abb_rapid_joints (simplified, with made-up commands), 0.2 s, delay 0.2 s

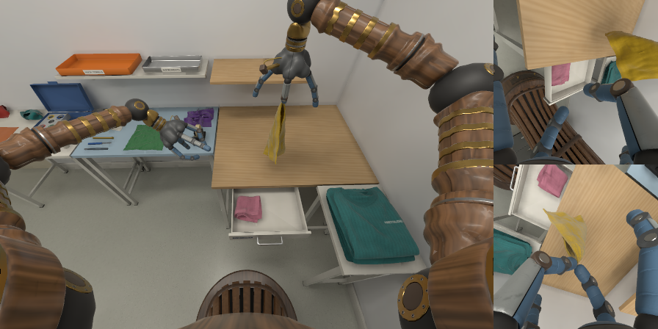R joints 35 95 -77 93 92 -101 73, 740 -145 1261, 8 -1 -100, 96 -27 8, 0, tips 0 -10 174, 115 0 177, 1 8 173, -116 0 177. L joints 60 83 -102 93 -53 62 -21, 674 215 1041, -8 -71 -70, 80 -47 37, 44, tips 0 32 179, 146 0 158, 0 -32 179, -146 0 157. Torso joints 422. Base. Head 0 52. Camera 114 1 1659, 61 0 -79, 0 -100 0
T_ROB_R: MoveAbsJ [35.4,95.0,-76.5,92.7,91.5,-101.0,73.1], v10, fine, tool0;
T_ROB_R: g_MoveTo 0.0;
T_ROB_R: Set_thumb [0.0,-10.4,174.3];
T_ROB_R: Set_index [115.0,0.0,176.7];
T_ROB_R: Set_middle [1.3,8.5,173.3];
T_ROB_R: Set_ring [-115.5,0.0,177.3];
T_ROB_L: MoveAbsJ [60.3,82.7,-102.3,92.7,-52.7,62.3,-20.6], v10, fine, tool0;
T_ROB_L: g_MoveTo 43.8;
T_ROB_L: Set_thumb [0.0,31.7,179.1];
T_ROB_L: Set_index [146.0,-0.1,157.5];
T_ROB_L: Set_middle [0.1,-31.8,179.1];
T_ROB_L: Set_ring [-146.3,0.0,157.3];
Set_torso [421.8];
Set_base [0.0,0.0,0.0];
Set_head [0.0,52.1];

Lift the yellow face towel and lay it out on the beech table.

T_ROB_R: MoveAbsJ [35.0,95.5,-76.8,91.8,92.8,-101.2,84.5], v20, fine, tool0;
T_ROB_R: Set_thumb [0.0,7.8,161.6];
T_ROB_R: Set_index [115.7,0.0,176.7];
T_ROB_R: Set_middle [-0.2,-17.4,152.4];
T_ROB_R: Set_ring [-115.1,0.0,177.4];
T_ROB_L: MoveAbsJ [60.8,80.6,-102.0,92.3,-49.6,60.6,-16.2], v50, fine, tool0;
T_ROB_L: g_MoveTo 43.9;
T_ROB_L: Set_index [146.7,-0.1,157.5];
T_ROB_L: Set_middle [0.1,-31.9,179.0];
T_ROB_L: Set_ring [-145.5,0.0,157.6];
